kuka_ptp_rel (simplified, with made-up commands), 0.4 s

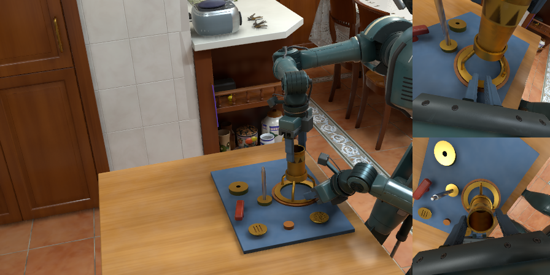R joints 83 15 -79 95 -96 100 127, 429 -2 968, 0 0 -100, -74 -67 0, 60. L joints 9 33 -32 121 -126 56 -23, 406 50 854, 37 -72 -59, -89 -45 0, 14. Torso joints 387. Base. Camera 882 1277 1705, -14 -88 -45, -98 20 -9

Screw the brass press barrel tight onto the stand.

R: PTP_REL {A1 1.18, A2 0.40, A3 -1.34, A4 0.10, A5 1.00, A6 -1.41, A7 -47.76}
